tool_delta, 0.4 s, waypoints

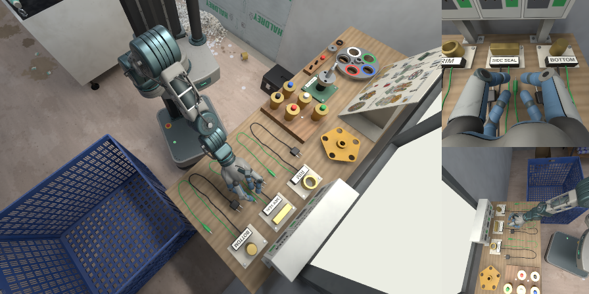R 94 769 141, 51 68 -53, -84 53 -14, 36, tips 0 -27 158, 27 0 157, 0 28 158, -27 0 157. Base. Camera 834, -2 92 39, 100 2 0

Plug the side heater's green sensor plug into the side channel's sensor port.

R501506527486507514501t500500500i500500500m500500500r500500500 B500500500
